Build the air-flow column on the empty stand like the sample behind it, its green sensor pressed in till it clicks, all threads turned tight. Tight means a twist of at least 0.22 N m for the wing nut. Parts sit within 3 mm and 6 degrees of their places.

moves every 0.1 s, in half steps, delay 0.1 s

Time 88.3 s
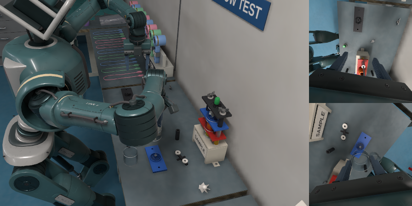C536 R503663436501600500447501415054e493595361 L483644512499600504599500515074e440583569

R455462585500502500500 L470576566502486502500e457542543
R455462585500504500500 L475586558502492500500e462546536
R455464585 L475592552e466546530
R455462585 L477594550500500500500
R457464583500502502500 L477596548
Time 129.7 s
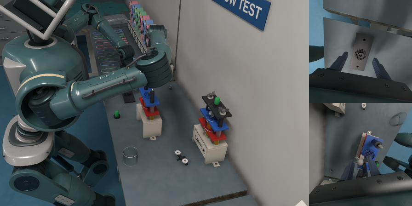C536 R503647484501600501430501429038e502588408 L469692541499600504597500524074e419608586

R483508491
hold
hold
hold
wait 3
R500502500
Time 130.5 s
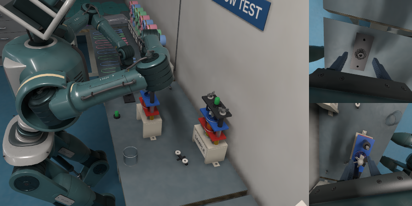C536 R498649481500600501430501429038e502588406 L469692541499600504597500524074e419608586

R500506498
R500508498
R500508500
R500510500
R500510500
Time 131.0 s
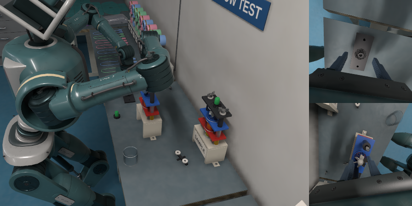C536 R498650481500600501430501429038e503589406 L469692541499600504597500524074e419608586

R500510500
R500510500
R500508500
R500504500
hold
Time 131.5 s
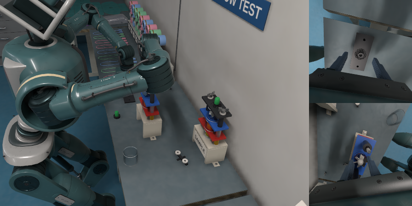C536 R498653481501600501430501429038e503590406 L469692541499600504597500524074e419608586

hold
R500500500500500500511
hold
hold
R500500500
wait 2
R500482500
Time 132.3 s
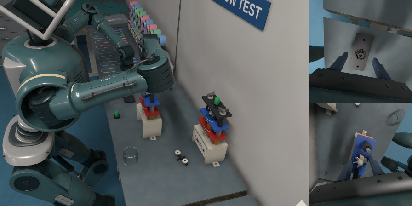C536 R498653481501600501430501429049e503590406 L469692541499600504597500524074e419608586

R500460496500498500525
R493438478504484504500
R485430459507470510500
R480440441509462513500
R476460431509458515500
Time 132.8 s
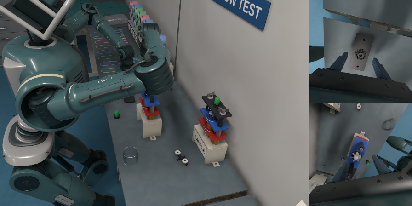C536 R496639474496600504441501419074e502587399 L469692541499600504597500524074e419608587

R473496422507456518500e495524420
R471528416503456518500
R471546412503456518500
R471550412503456518500
R473556418503462516500
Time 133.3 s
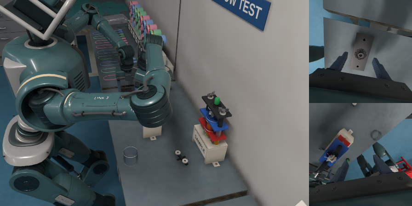C536 R488645450477597504482499402074e500598373 L469692541499600504597500524074e419608587

R477562425503468512500
R482574439500478508500e479538445
R485584451500486506500
R488590461
R490594467
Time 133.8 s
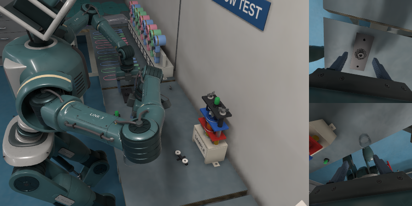C536 R483663435469595500501501400074e495607361 L469692541499600504597500524074e419608587

R492586470
R495572476
R495550484
R497530490
R500514494
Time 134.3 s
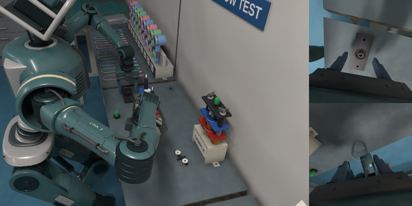C536 R481682428469595500501500400074e491618355 L469692541499600504597500524074e419608587

R500504498
hold
hold
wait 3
R500508500
R502516502e502502502
